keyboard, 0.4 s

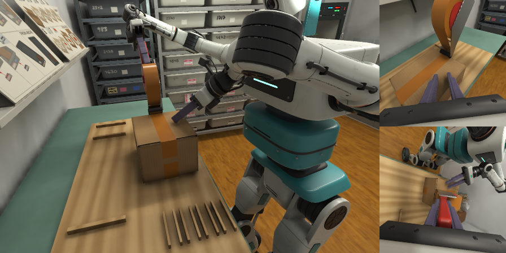R -176 166 885, 30 69 -66, 21 -72 -66, 22. L -50 316 708, -69 66 31, 41 0 91, 30. Base. Camera 488, -2 45 89, 100 3 0

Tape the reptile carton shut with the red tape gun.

R> a4 f7 w13 k1 l1 x22
